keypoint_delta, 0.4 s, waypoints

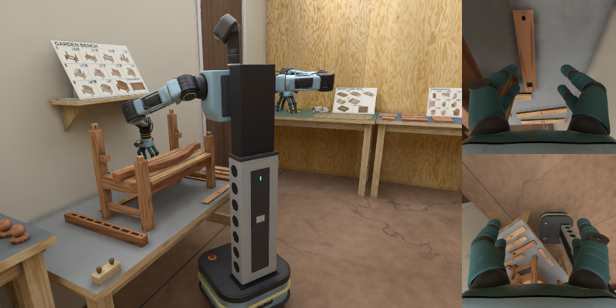R 337 237 1816, 0 100 0, 50 0 -87, 112, tips 19 -66 131, 19 66 131, -19 66 131, -19 -66 131. L -499 485 1650, -1 100 6, -88 -4 48, 65, tips 19 41 131, 19 -41 131, -19 -41 131, -19 41 131. Base. Camera 648, -1 27 96, 100 3 0

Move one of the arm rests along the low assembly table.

R501500500499501500499501500t500500500i500500500m500500500r500500500 L531617526506504481499498487i500500500m500500500r500500500 B500500500
